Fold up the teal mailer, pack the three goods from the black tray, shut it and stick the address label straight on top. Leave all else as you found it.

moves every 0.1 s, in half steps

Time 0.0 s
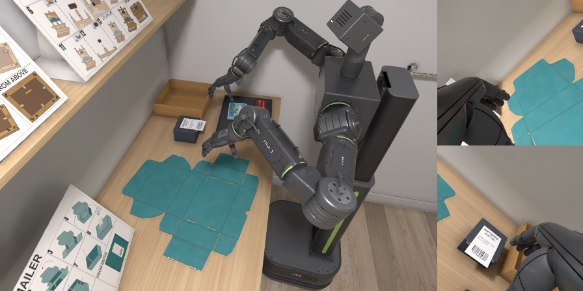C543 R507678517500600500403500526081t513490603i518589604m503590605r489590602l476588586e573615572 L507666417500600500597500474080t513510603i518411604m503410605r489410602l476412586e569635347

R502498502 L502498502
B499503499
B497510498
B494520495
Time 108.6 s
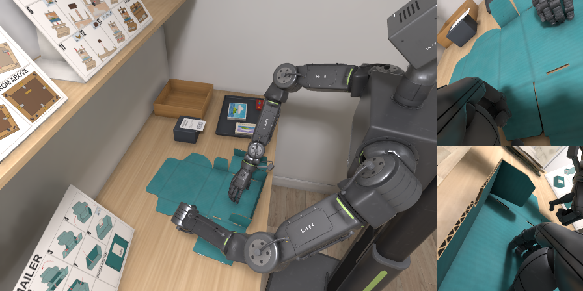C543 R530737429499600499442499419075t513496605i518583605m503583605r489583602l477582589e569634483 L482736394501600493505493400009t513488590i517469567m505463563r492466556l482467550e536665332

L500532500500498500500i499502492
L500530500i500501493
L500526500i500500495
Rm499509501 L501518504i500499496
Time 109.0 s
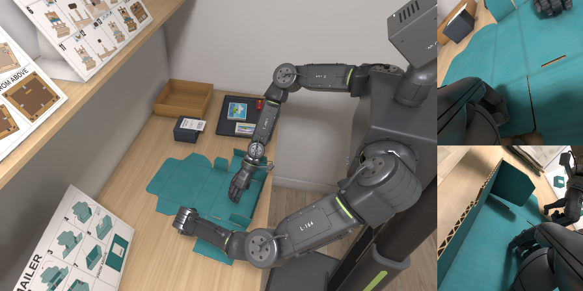C543 R530737429499600499442499419074t513496605i518583605m503583605r489583602l477582589e569634483 L482741394501600493506493400008t513488590i516470559m505463563r492466556l482467550e537667335

L504510509i500498497
L506504515
L506504515i501498498
L504502511509500501500i501497498
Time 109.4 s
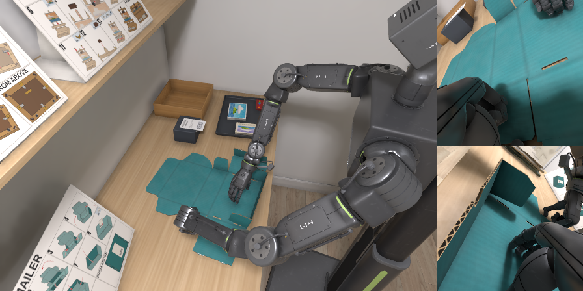C543 R530737429498600499442498419074t513496605i518583605m503583605r489583602l477582589e569634483 L483741396500600493506493400010t512488590i517467556m505463563r492466556l482467550e537667337

Rt501499499 L503498507524500501500i501497498
L503494503535500501500t501499500i500498498
L500492500542500503500
L500490500537500503500
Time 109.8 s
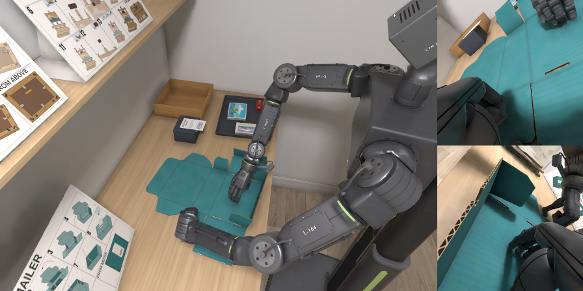C543 R530737429498600499442498419075t513495604i518583605m504583605r489583602l477582589e570634484 L483740396499599512506512401012t512489591i517465553m505463563r492466556l482467550e539669334

L500488500531500503500
Rm498509501 L501486502522500502500
Rt500500501 L501484504
L502480506
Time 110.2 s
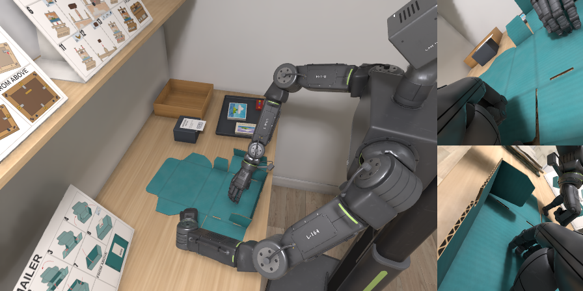C543 R530737429498600499442498419075t513495604i518583605m503582605r489583602l477582589e570634484 L483738396498597524506524403012t512489591i517465553m505463563r492466556l482467550e542671332

L504476509
L505472513
L507468517e496492480
Rt501500500 L506464521
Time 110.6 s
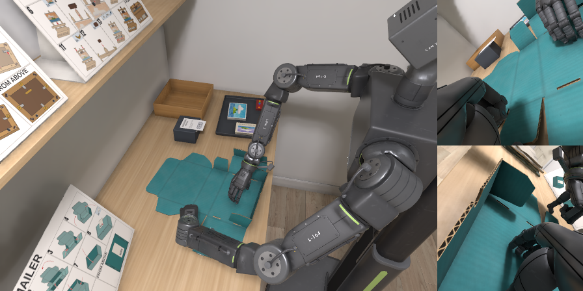C543 R530737429498600499442498419075t512496605i518583605m503582605r489583602l477582589e570634484 L483733397498597524506524403013t512490591i517465553m505463563r492466556l482467550e542670329

Rm499510501 L509460529
L511460534
L516462541
Rt501501500m499511500 L517466549
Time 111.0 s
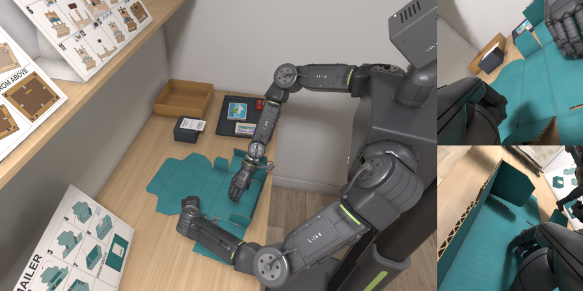C543 R530737429498600499442498419075t512496605i518583605m503582605r489583602l477582589e570634484 L485725402498597524506524403013t512490591i517465553m505463563r492466556l482467550e541669326

L521472558
L523482564
L524492568
L525506570
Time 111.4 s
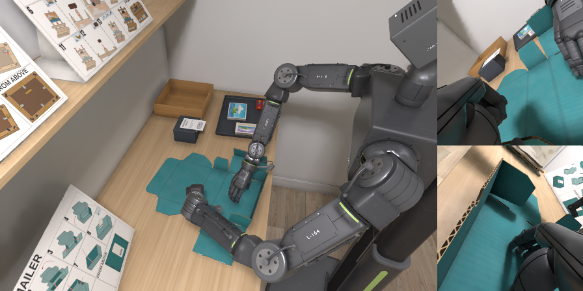C543 R530737429498600499442498419074t512497605i518583605m503583605r489583602l477582589e569634484 L489721412498597524506524403009t513486590i517465553m505463563r492466556l482467550e540669329

L524518568
L524528566
L522534562
L521538554
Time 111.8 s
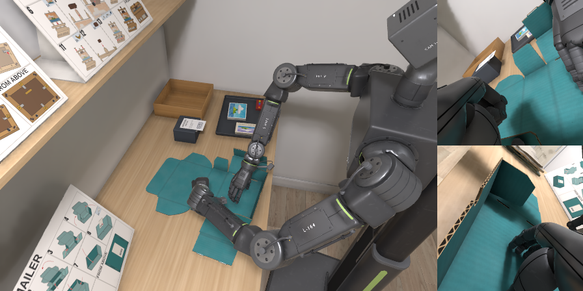C543 R530737429499600499442499419074t513496605i518583605m504583605r489583602l477582589e569634484 L493726423499597524506524403011t513488590i517465553m505463563r492466556l482467550e541671337

Rt500499499m498509500 L518546547
L515552537
L510558531
Rt500499500 L508550520
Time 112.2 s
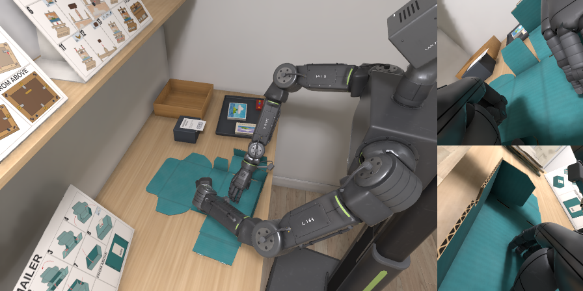C543 R530737429498600499442498419075t513496604i518583605m504584605r489583602l477582589e569634484 L495735429499597524506524403011t513488590i517465553m505463563r492466556l482467550e543673345

Rm498508501 L504532509
L501514502
Rt501499501
L499496496
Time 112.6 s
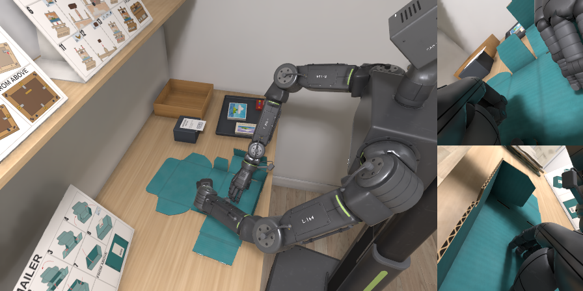C543 R530737429498600499442498419075t512496605i518583605m503583605r489583602l477582589e569634484 L496736430498597524506524403010t513487590i517465553m505463563r492466556l482467550e543673348

L496470489
Rm499509501 L488440470
L479416446e480480420
Rt500499499 L475414430
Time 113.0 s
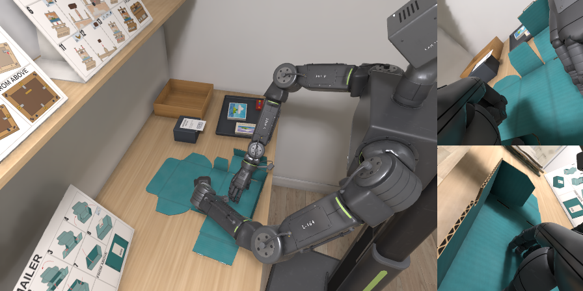C543 R530737429498600499442498419074t513496605i518583605m504583605r489583602l477582589e569634484 L493726425498597524506524403011t513487590i517465553m505464563r492466556l482467550e542672341

Rt500501500i500498500m499501500 L474420427
Rt500506501i500495501m500498500 L488444419495504498500
Rt500510502i500494501m500497500 L510474406484508498500
Rt500509501i500497501 L527500388475512497500
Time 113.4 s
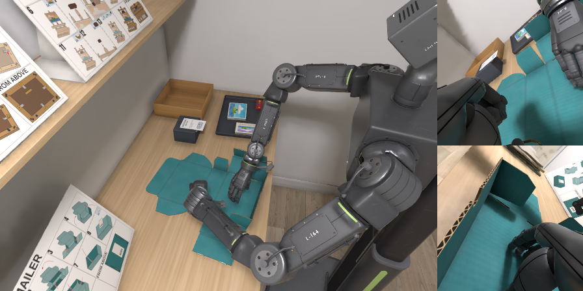C543 R530737429499600499442499419074t513495605i518581605m504582604r489583602l477582589e569634483 L492718410499598519504519402011t513487590i517465553m505464563r492466556l482467550e540668327

Rt500506501i500499500m500499501 L530518379471510498500
Rt500505500 L523528373473508498500
Rt500503500i499500500m500499501 L512534371476506499500
L506538371478504498500
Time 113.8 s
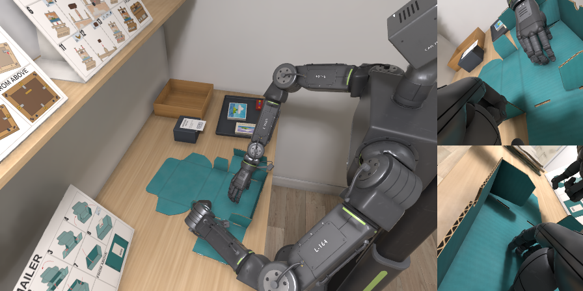C543 R530737429499600499442499419074t513495604i518581605m504582604r489583602l477582589e569634483 L495723388499600505499505400011t513487590i517465553m505464563r492466556l482467550e542664313

Ri500501500m500500501 L504542372480502499500
Rt500503501 L505556386482500498500
L511578412485500500500
Rt500502501 L512582444
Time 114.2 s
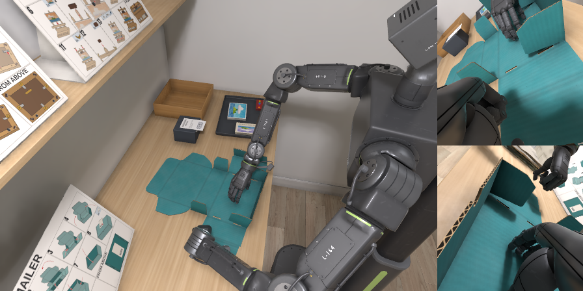C543 R530737429499600499442499419074t513495604i518581605m503582604r489583602l477582589e569634483 L496733369500600495499495400011t513487590i517465553m505464563r492466556l482467550e546662305

L511566472494500500500
L505544492
L502528499
L500518500
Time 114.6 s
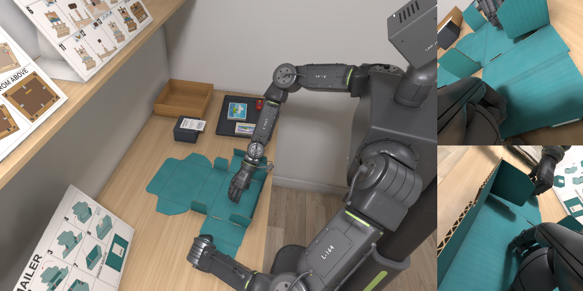C543 R530737429499600499442499419074t513495605i518581605m504582604r489583602l477582589e569634483 L497741367500600493499493400011t513487590i517465553m505464563r492466556l482467550e548665307

hold
hold
hold
L503504507
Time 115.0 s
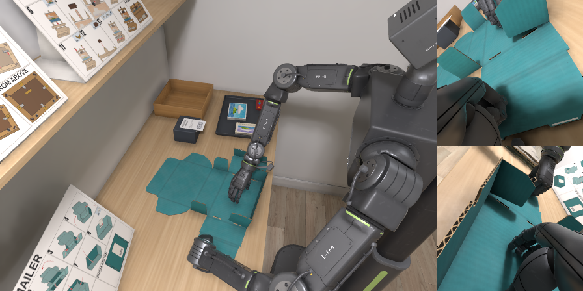C543 R530737429499600499442499419074t513495605i518581605m504582604r489583602l477582589e569634483 L497741367500600493499493400010t513487590i517465553m505464563r492466556l482467550e548665307

L505504513
L506504515
L505506513
L504506511e495498504
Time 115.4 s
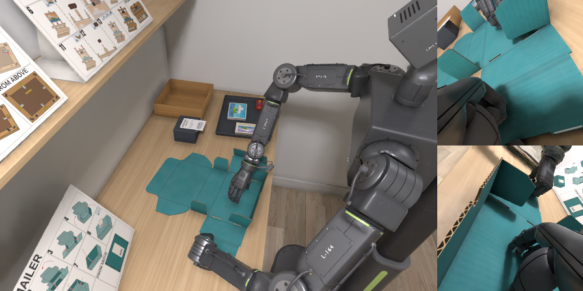C543 R530737429499600499442499419074t513495605i518581605m504582604r489583602l477582589e569634483 L498741369499600493499493400011t512488590i517465553m505464563r492466556l482467550e548665308

L504506509
hold
L502504506504500499500
L503502503516500498500
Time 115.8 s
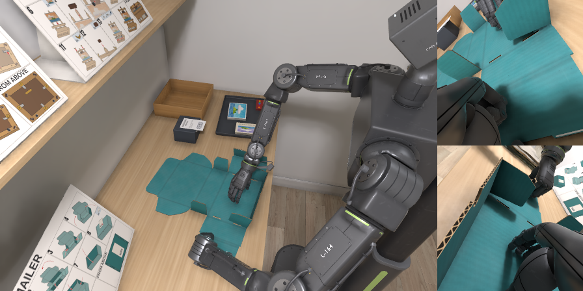C543 R530737429499600499442499419074t513495605i518581605m503582604r489583602l477582589e569634483 L498741369500600494499494400012t512489591i517465553m505464563r492466556l482467550e547665308

L503498503532500498500
L503494501540500499500
L501490502543500500500
L501488502537500501500
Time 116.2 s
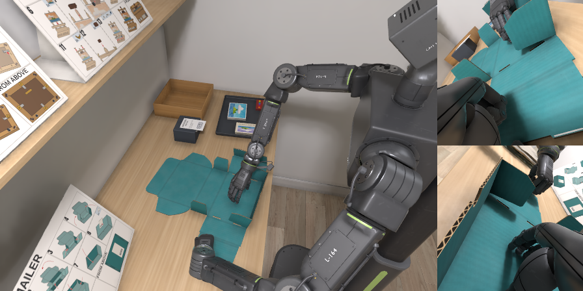C543 R530737429499600499442499419074t513495605i518581605m504582604r489583602l477582589e569634483 L498740369500599515499515401012t512489591i517465553m505464563r492466556l482467550e551667306

R505518502 L501486502526500501500
L501484504515498500500
L502482506
L503480507
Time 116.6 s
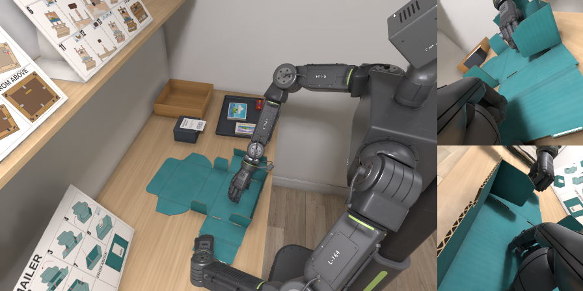C543 R530737429499600499442499419074t513495605i518581605m504582604r489583602l477582589e569634483 L498737369500597523499523403012t512489591i517465553m505464563r492466556l482467550e553668306

L504474511502500499500
L503468514
L505464519
L508462525
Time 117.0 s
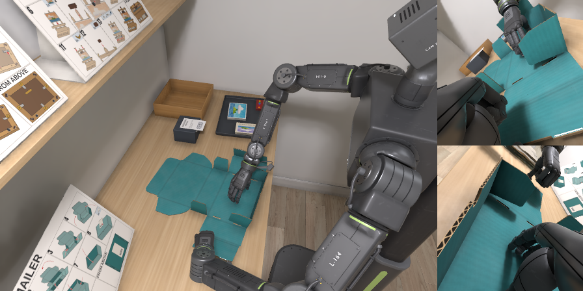C543 R530737429499600499442499419074t513495605i518580605m504582604r489583602l477582589e569634483 L499732371500597524499524403013t512490591i517465553m505464563r492466556l482467550e553666303

L512460530
L515460537
L515464544
L518470551
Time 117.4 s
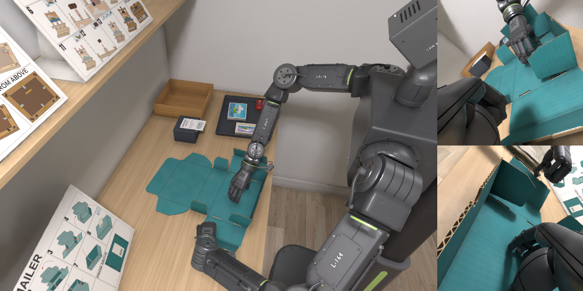C543 R530737429499600499442499419074t513495605i518580605m503582604r489583602l477582589e569634484 L500725375500597523499523403013t512490591i517465553m505464563r492466556l482467550e552664301

L520476557
L522486562
L523496564
L523506564e492514523
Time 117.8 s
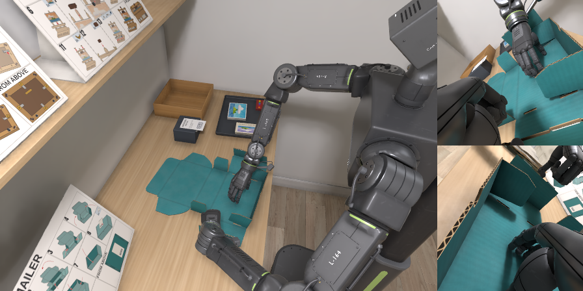C543 R530737429499600499442499419074t512495605i518581605m503582604r489583602l477582589e569634483 L504722385500597523499523403010t513487590i517465553m505464563r492466556l482467550e551664302

L523516564
L521526560
L520532557
L520536550
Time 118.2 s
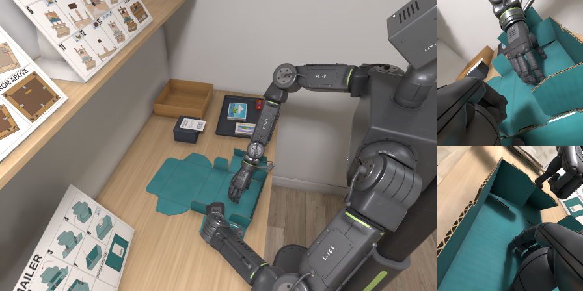C543 R530737429499600499442499419074t513495605i518581605m504582604r489583602l477582589e569634483 L507726395500597524499524403011t513488590i517465553m505464563r492466556l482467550e550667308

L516538541
L513530527
L506516515
hold
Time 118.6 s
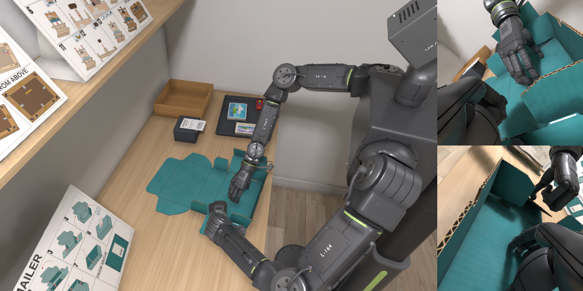C543 R530737429499600499442499419074t513495605i518581605m504582604r489583602l477582589e569634483 L509730399500597524499524403011t513488590i517465553m505464563r492466556l482467550e551671312

L499498498
L493482483
L488464468
L486458465
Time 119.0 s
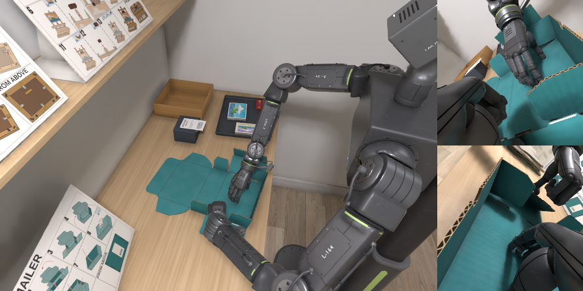C543 R530737429499600499442499419074t513495605i518581605m504582604r489583602l477582589e569634483 L508727396500597524499524403011t513488590i517465553m505464563r492466556l482467550e551669310

L488460468
L485456463
L482450460498502501500
L476452482491504499500
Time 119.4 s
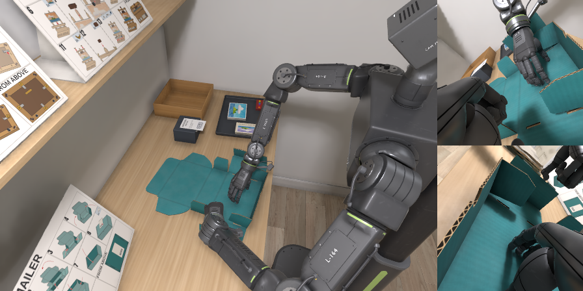C543 R530737429499600499442499419074t513495605i518581605m504582604r489583602l477582589e569634483 L505719389500597524499524403011t513488590i517465553m505464563r492466556l482467550e550664304

L469458514483508500500
L464464540477510501500
L465468548477512501500
L475476535483508500500
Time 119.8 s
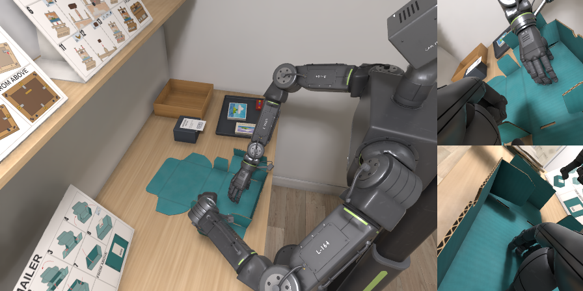C543 R530737429499600499442499419074t513495605i518581605m504582604r489583602l477582589e569634483 L500713395501599512493512401011t513488590i517465553m505464563r492466556l482467550e542662310

hold
hold
L499498503498500501500
L501500502
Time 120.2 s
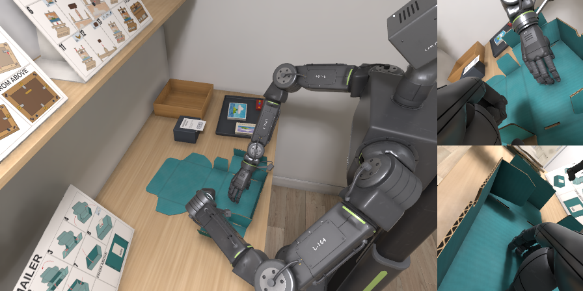C543 R530737429499600499442499419074t513495605i518581605m504582604r489583602l477582589e569634483 L499712396501600509492509401011t513488590i517465553m505464563r492466556l482467550e540661312

hold
hold
Lt500500501i500502503
Lt501504507i500504522
Lt502511512i500489544
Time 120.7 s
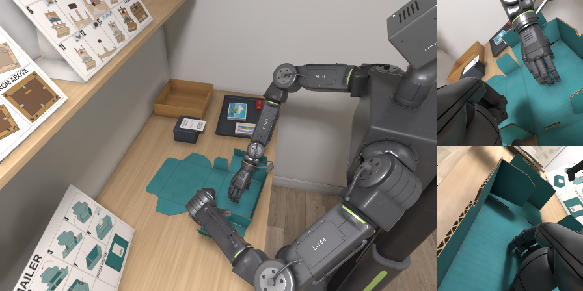C543 R530737429499600499442499419074t513495605i518581605m504582604r489583602l477582589e569634483 L499712396501600509492509401010t513488592i517468558m505464563r492466556l482467550e540661313

Lt500519512i499457549
Lt501518507i497444530
Lt499512501
Lt499506499i497478497
